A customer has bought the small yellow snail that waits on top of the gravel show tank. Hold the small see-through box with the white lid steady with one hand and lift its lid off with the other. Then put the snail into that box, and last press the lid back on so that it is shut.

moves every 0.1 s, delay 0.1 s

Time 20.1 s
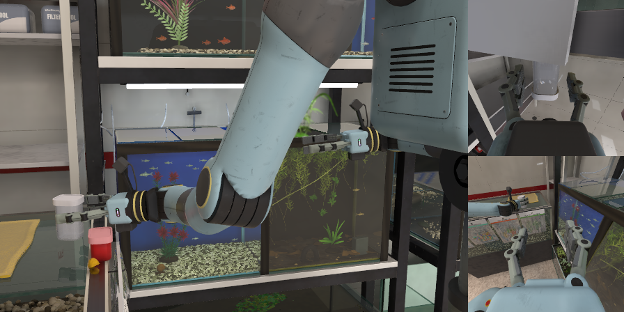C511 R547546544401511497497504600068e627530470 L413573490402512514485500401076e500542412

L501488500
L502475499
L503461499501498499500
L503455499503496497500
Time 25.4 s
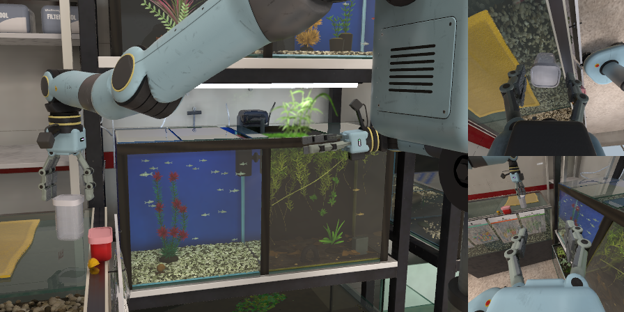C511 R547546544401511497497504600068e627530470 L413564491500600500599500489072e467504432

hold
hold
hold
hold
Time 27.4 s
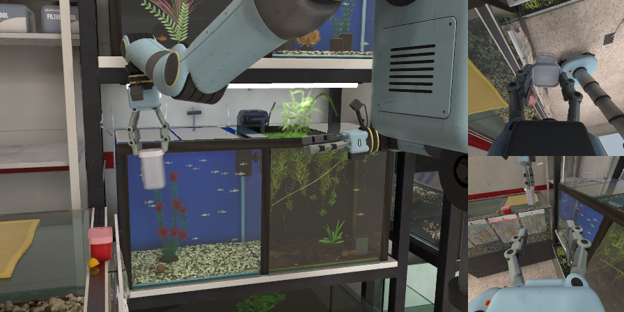C511 R547546544401511497497504600068e627530470 L454543520509600498600491497048e486500452

L549495523500499498500
L550494522499499498500
L551494521
L552495519499499499500
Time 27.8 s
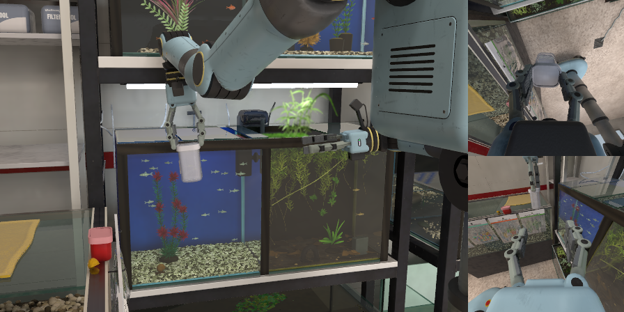C511 R547546544401511497497504600068e627530470 L475541530511599498599489499048e497499458

L552495518500499499500
L552495516500499499500
L553495514500499499500
L553494513500499500500
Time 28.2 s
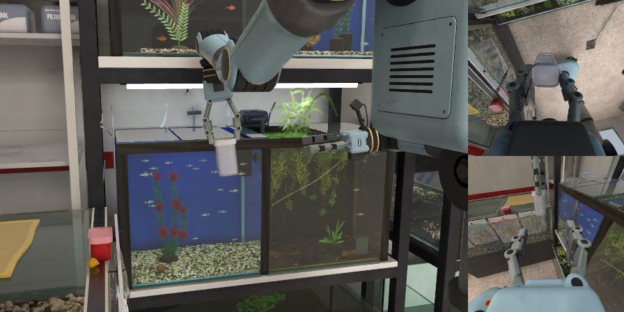C511 R547546544401511497497504600068e627530470 L496540538512599497599488501048e509496463

L552494511500499500500
L547495508500499500500
L542496506500499500500
L534497504
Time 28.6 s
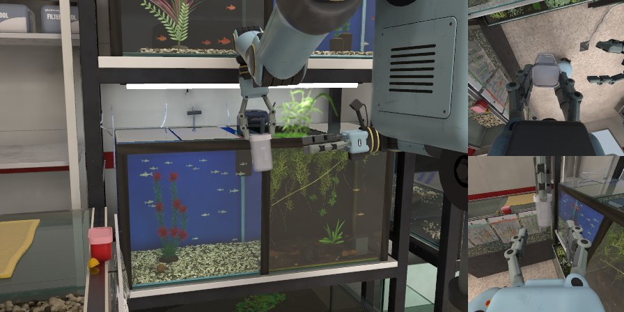C511 R547546544401511497497504600068e627530470 L518538542512599496599488502048e521494466

L528497503
L520497502500500500500
L513498501
L506499500
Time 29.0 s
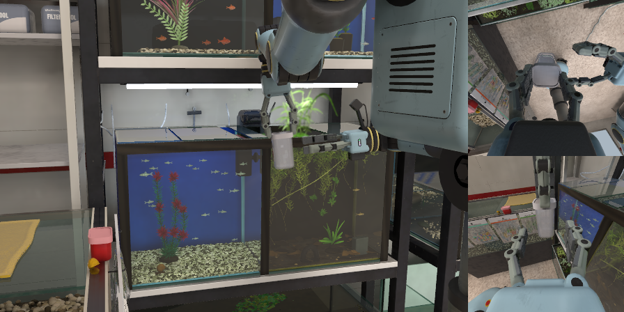C511 R547546544401511497497504600068e627530470 L530537544512599496599488503048e528492467

hold
hold
R493500499
R486501498
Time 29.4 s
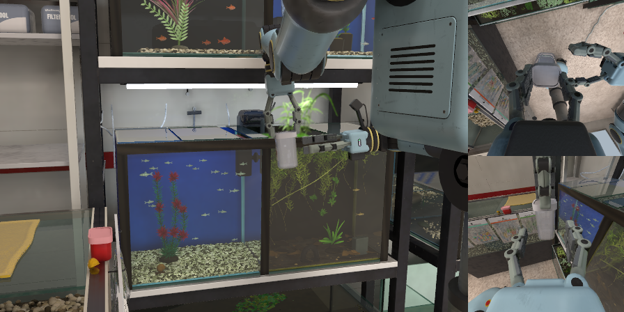C511 R547546544401511497497504600068e627530470 L531537544512599496599488503048e529492467

R478502498
R474503498
R474503498
R478503498
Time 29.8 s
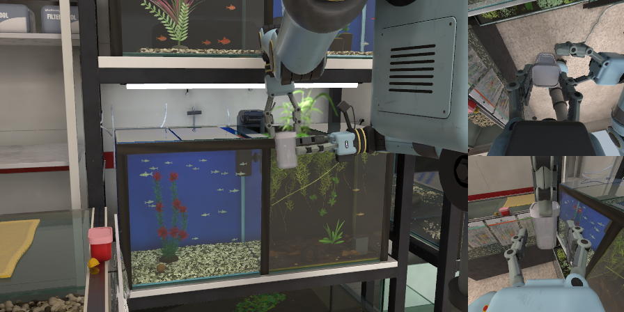C511 R538547544401511497497504600068e622527471 L531537544512599496599488503048e528492467

R484502499
R489500499
hold
hold
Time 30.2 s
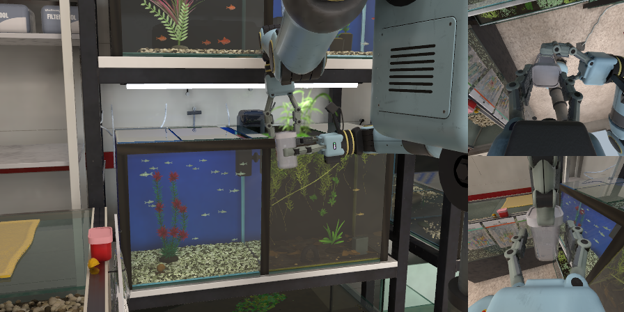C511 R531548543401511497497504600068e617524473 L531537544512599496599488503048e528492467

R501500500
R500500500500500500462
hold
hold
hold
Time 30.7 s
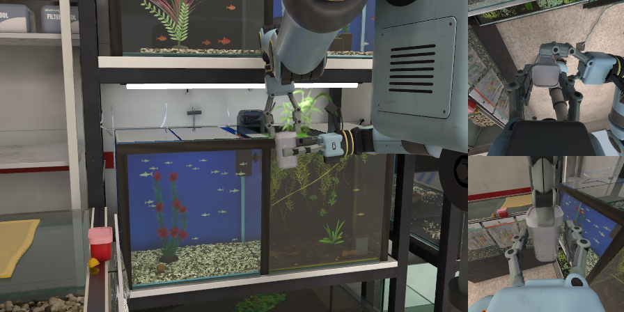C511 R531548543401511497497504600061e617523473 L531537544512599496599488503048e528492467

hold
hold
hold
hold
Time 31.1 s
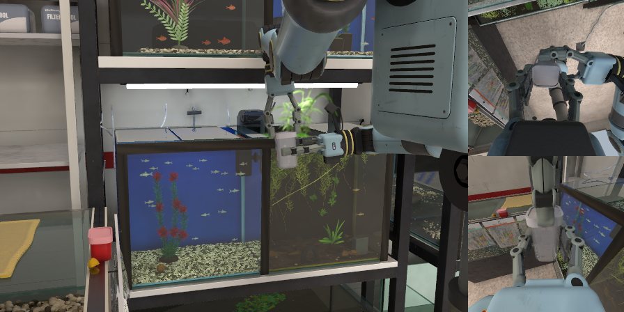C511 R531548543401511497497504600042e617523473 L531537544512599496599488503048e528492467

hold
L500496500
L500492500
L499488500
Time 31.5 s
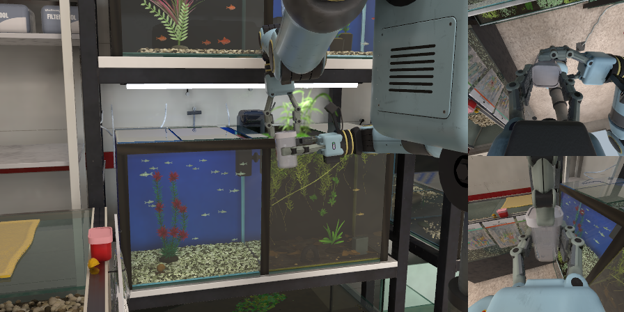C511 R531547543401511497497504600042e617523473 L531536544512599496599488503048e528492467

L499485500
L499484499499500500500
L498486500
L498486500
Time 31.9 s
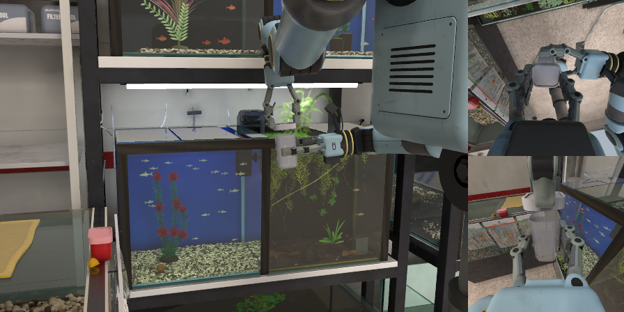C511 R531548543401511497497504600042e617523473 L531531544511599496599489503048e528489468

L499488500
L499490500
L499493500
L500496499
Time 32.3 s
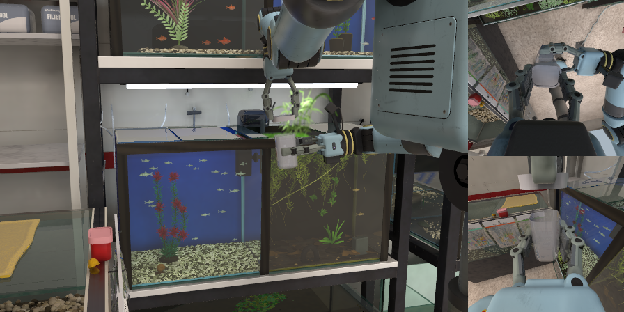C511 R531548543401511497497504600042e617523473 L530526544511599496599489503048e528486469

hold
hold
hold
L491503498
L480507497500499499500
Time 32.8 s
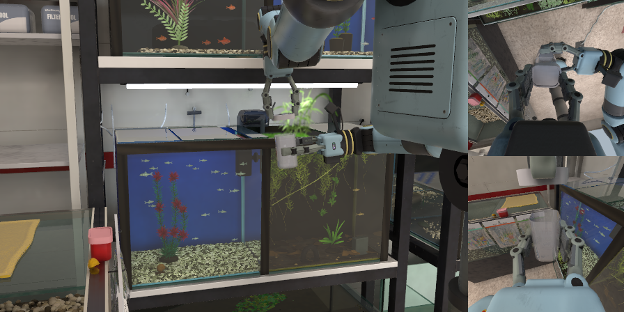C511 R531548543401511497497504600042e617523473 L530525544511599496599489503048e528486469

L467512495500499497500
L457515492501499497500
L451518489501499498500
L450519486500499498500
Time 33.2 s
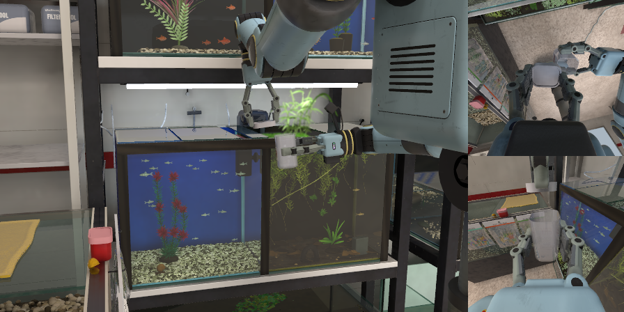C511 R531548543401511497497504600042e617523473 L515531542515599497599485504048e520490467

L450519484500499499500
L450518482501499499500
L450519479501499500500
L451518478
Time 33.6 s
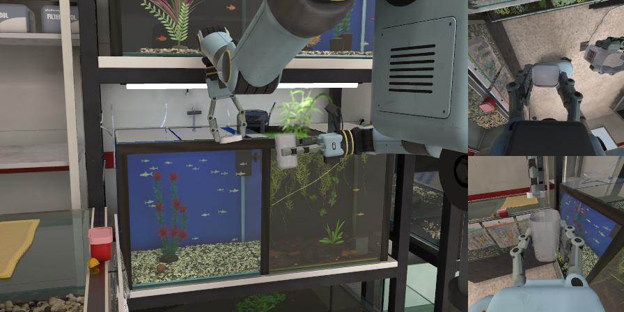C511 R531548543401511497497504600042e617523473 L494539536517599498598483505048e508498462

L452518476501499501500
L453517475
L453518473
L453517472500500502500
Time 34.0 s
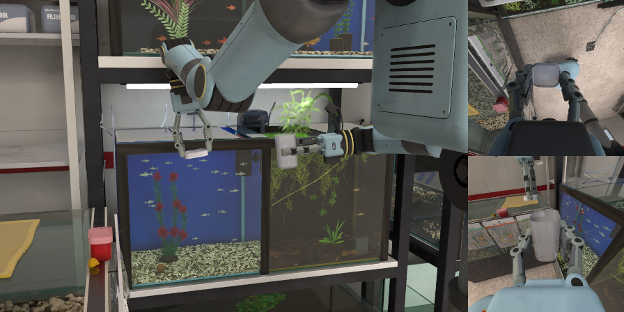C511 R531548543401511497497504600042e617523473 L474547526516599499598484506048e496505455

L455517470501500503500
L456517469501500503500
L456518468500500503500
L457517468500501503500
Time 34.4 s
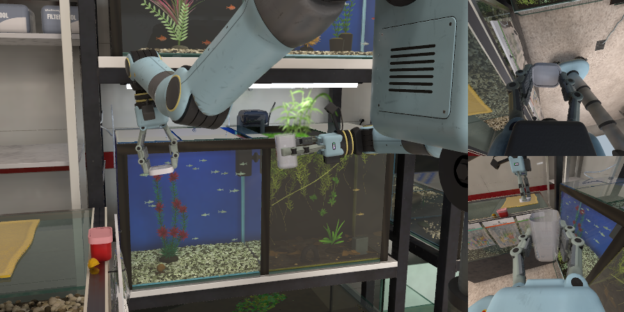C511 R531548543401511497497504600042e617523473 L455554513513599500599487506048e485510445

L458517467501501503500
L458517465501501504500
L458517464500501504500
L460517464500502504500
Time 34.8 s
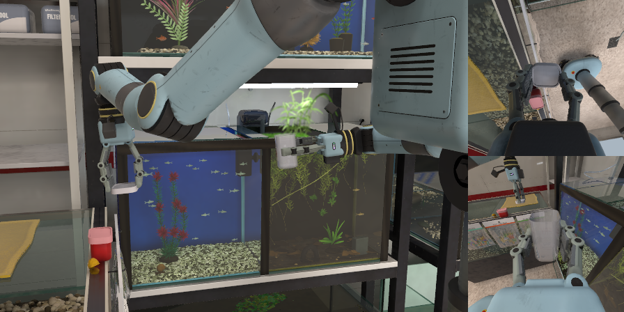C511 R531548543401511497497504600042e617523473 L437561500509600501600491504048e476514434

L463518466500502504500
L466519468500502505500
L471520471499502504500
L476522476499502504500
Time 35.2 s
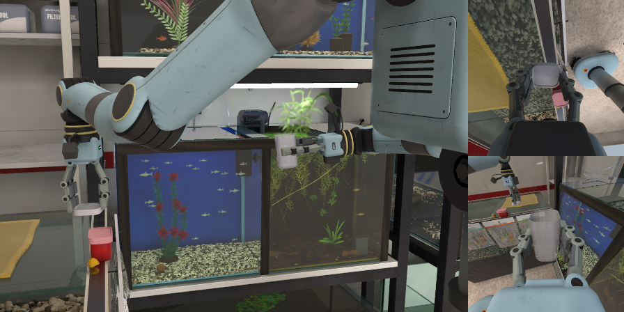C511 R531548543401511497497504600042e617523473 L422569486503600500600497501048e469515423

L483524483
L489524489500501502500
L495522495
L499519498
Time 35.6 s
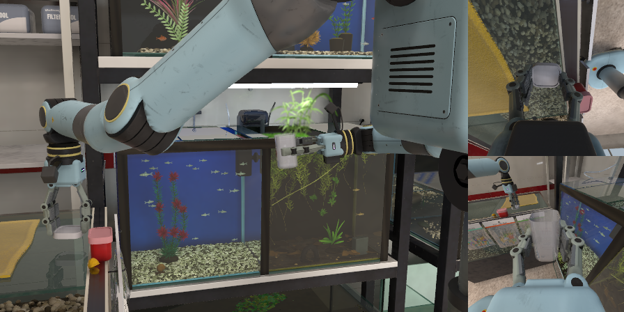C511 R531548543401512497497504600042e617523473 L415579479500600500600500499048e467516420

L501513500
L501509500
hold
L500501500
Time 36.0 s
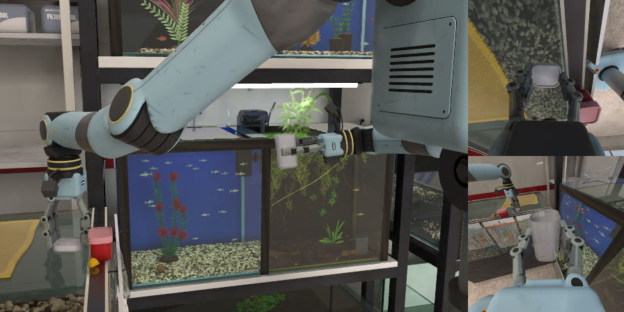C511 R531548543401511497497504600042e617523473 L415585479500600500600500499048e468516421

hold
hold
L501500500500500500515
hold
hold
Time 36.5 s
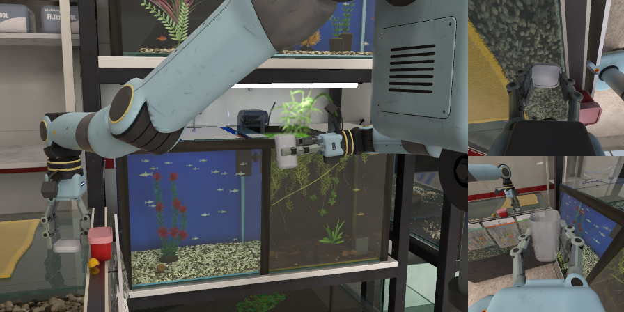C511 R531548543401511497497504600042e617523473 L415585479500600500600500499049e468516421

hold
L500497500
L500489500
L500478499
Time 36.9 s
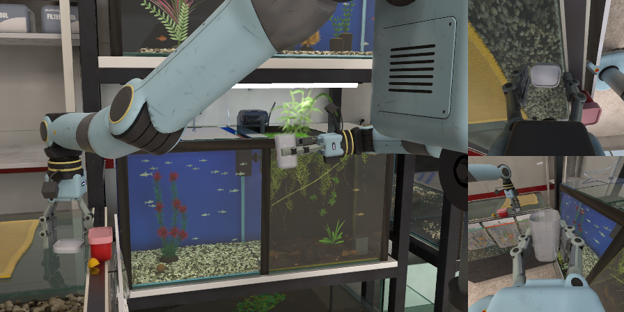C511 R531548543401511497497504600042e617523473 L415585480500600500600500499063e468516421

L500464499
L501455496
L509458484500498500500
L519468469500497499483
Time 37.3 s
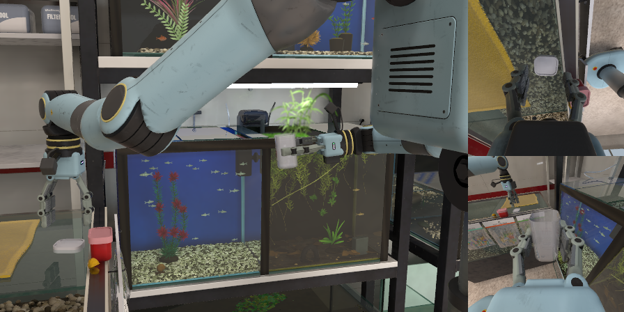C511 R531548543401511497497504600042e617523473 L415572479499600500600501499063e466516417

L527482457500497499500
L529492453500497499500
L529498455500497498500
L526499459500497498500
